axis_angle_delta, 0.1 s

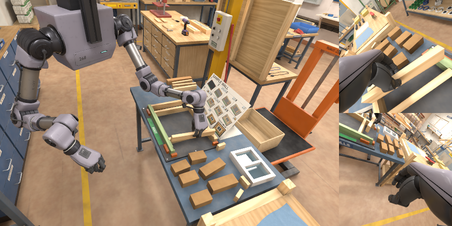R 399 -292 160, 0 0 -100, 87 50 0, 28, tips 15 25 125, 22 68 125, 5 68 125, -11 40 66, -27 38 59. L 602 233 113, -14 7 -99, -80 58 16, 14, tips 15 -33 124, 22 -62 125, 5 -62 125, -12 -43 56, -28 -40 51. Base. Camera 909 -507 894, -43 64 -64, 79 61 8

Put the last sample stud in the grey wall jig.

right position: 0.1 0.0 0.0; rotation: 0.97 0.19 0.12 0.1; thumb: 0.0 0.0 0.0; index: 0.0 0.0 0.0; middle: 0.0 0.0 0.0; ring: 0.0 0.0 0.0; little: 0.0 0.0 0.0
left position: 2.0 -0.6 -0.8; rotation: 0.26 -0.03 0.97 4.8; gripper: 0.0; thumb: 0.3 -2.2 -0.8; index: -0.1 1.2 -0.4; middle: 0.0 1.0 -0.4; ring: 0.0 0.0 -0.1; little: 0.0 0.0 0.0
base: 0.0 0.0 0.0
